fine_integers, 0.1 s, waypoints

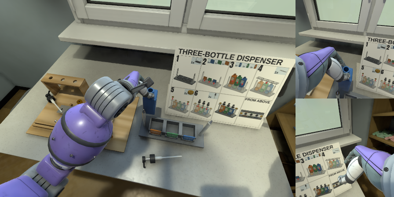R 408 -449 243, 45 45 -77, 71 -70 0, 31, tips 15 15 124, 15 78 125, 6 43 74, -10 40 66. L 450 13 197, 22 -54 -81, -93 -36 -1, 9, tips 15 -29 124, 15 -61 125, 7 -45 63, -10 -43 56. Base. Head 3 54. Camera 148 4 573, 58 3 -81, 5 -100 0
40770,-44882,24311,-25274,-10607,-9028,3064,1474,1498,12422,1518,7778,12525,628,4347,7395,-1000,4031,6581,45007,1312,19707,22319,-15319,7258,942,1522,-2859,12427,1550,-6079,12527,676,-4522,6270,-994,-4275,5562,0,0,0,507,9479

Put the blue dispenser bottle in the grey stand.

40843,-44892,24300,-25261,-10633,-8978,3025,1479,1496,12423,1521,7783,12523,629,4337,7360,-998,4031,6590,43949,-2228,19712,19326,-18115,6278,0,1617,-4142,12044,1716,-4992,12157,673,-4523,6260,-991,-4236,5595,15,-39,0,491,9461
